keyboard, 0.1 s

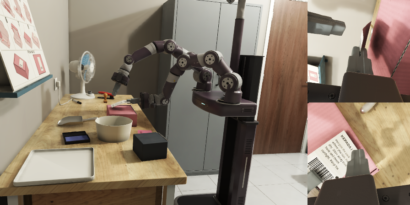R -224 256 1434, -33 90 -27, -94 -29 16, 0. L -136 300 1444, -97 7 -25, 7 100 1, 0. Base. Camera 1281, 1 20 98, 100 -6 0

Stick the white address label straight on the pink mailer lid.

R> a1 f6 s4 k3 e2 l2 L> d3 f7 w1 i1 l2 x1
